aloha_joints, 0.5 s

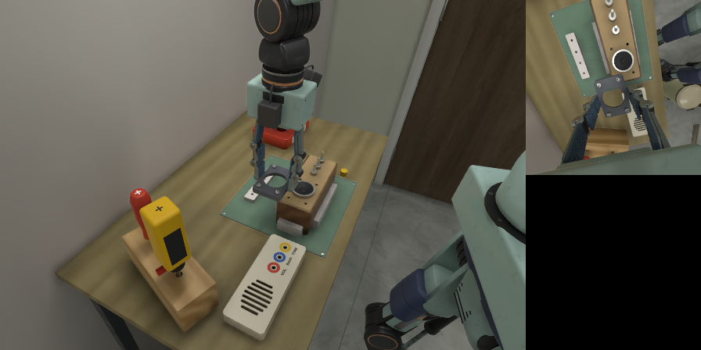R joints -13 25 -33 123 22 37 -110, 411 -100 144, 0 0 -100, -96 26 0, 57. Torso joints 437. Camera 345 359 525, 15 -76 -64, -98 -21 2
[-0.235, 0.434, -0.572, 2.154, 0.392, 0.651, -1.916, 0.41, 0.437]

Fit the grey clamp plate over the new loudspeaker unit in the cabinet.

[-0.063, 0.424, -0.545, 2.272, 0.418, 0.546, -2.111, 0.32, 0.437]
